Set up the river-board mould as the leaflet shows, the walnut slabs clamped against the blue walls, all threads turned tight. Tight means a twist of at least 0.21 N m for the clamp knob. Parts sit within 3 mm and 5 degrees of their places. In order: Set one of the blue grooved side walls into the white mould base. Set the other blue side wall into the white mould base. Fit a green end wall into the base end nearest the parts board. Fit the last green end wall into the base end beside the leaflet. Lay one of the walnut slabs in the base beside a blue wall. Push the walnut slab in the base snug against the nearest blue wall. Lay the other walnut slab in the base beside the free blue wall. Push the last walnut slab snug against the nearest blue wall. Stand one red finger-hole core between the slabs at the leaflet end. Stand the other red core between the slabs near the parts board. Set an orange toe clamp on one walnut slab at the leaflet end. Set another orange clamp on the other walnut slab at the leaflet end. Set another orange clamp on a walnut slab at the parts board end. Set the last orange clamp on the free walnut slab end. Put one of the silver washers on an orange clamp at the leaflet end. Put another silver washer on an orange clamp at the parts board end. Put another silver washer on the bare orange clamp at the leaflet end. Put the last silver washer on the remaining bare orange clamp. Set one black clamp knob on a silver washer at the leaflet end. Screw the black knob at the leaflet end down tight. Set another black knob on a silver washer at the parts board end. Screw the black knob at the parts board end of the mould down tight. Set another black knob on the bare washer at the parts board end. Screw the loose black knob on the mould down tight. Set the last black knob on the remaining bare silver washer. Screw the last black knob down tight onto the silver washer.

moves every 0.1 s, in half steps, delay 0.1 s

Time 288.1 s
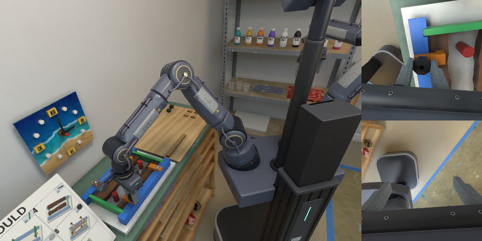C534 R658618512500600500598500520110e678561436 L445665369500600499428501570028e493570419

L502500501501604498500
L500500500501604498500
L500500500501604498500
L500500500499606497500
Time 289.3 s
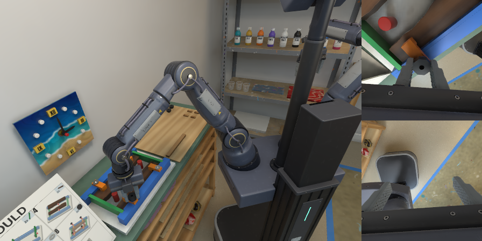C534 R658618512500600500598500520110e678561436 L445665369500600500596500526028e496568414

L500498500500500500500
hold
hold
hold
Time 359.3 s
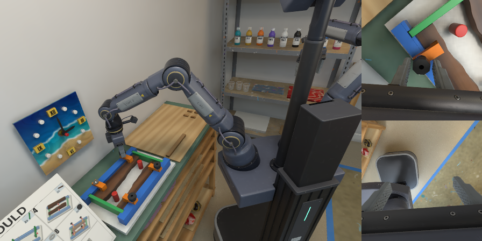C534 R658618512500600500598500520110e678561436 L422663428500600500540500408038e492570424

L502498501500414500500
L501498498500394500500
L501498498500390500500
L503498499500390500500
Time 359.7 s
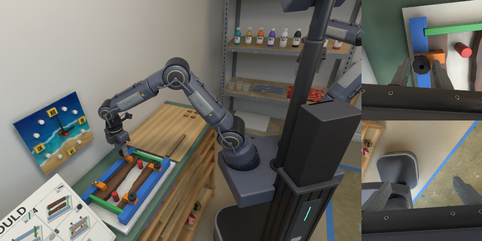C534 R658618512500600500598500520110e678561436 L422663428500600500585500447038e492570426

L503498499500392500500
L501498498498392499500
L500500500498390499500
L502500501499390502500
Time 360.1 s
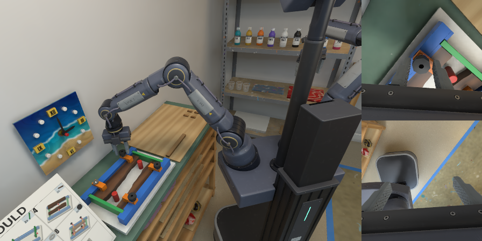C534 R658618512500600500598500520110e678561436 L422663428501600500597499523038e492570428

L503500499499390502500
L503498499500392500500
L501498498500390500500
L501498498500390500500
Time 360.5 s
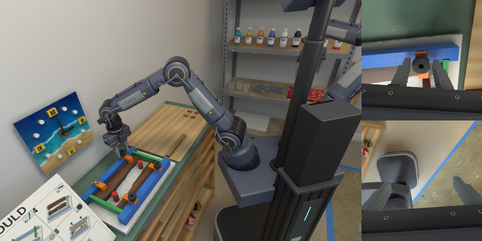C534 R658618512500600500598500520110e678561436 L422663428500600500553500585038e492571431

L501498498500390500500
L500498500500392500500e500504524
L502498501500390500500
L503498499500392500500
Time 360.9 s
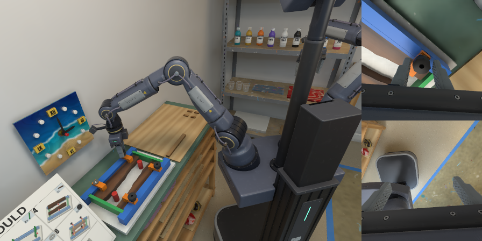C534 R658618512500600500598500520110e678561436 L422663428501600500478500598038e492571435

L501498498499390502500
L501500498499392502500
L503500499500392500500
L503498499500392500500
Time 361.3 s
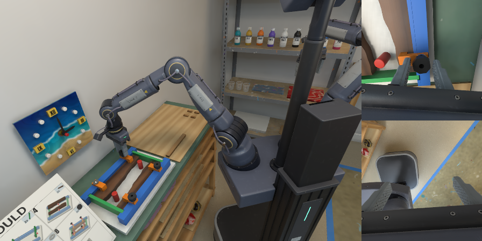C534 R658618512500600500598500520110e678561436 L422663428500600500415500553038e492572439

L500498500500390500500
L501498498500390500500
L501498498500400500500
L503498499499438502500
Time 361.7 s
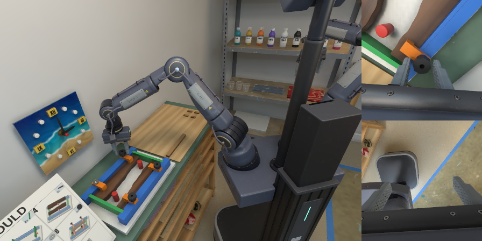C534 R658618512500600500598500520110e678561436 L422663428501600500402501478038e492574444

hold
L501498498500498500500
hold
hold
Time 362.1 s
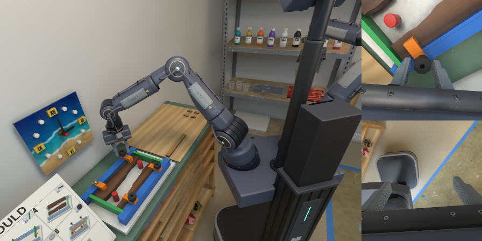C534 R658618512500600500598500520110e678561436 L422663428500600500408500461038e492574446

L503500499500500500461
hold
hold
hold
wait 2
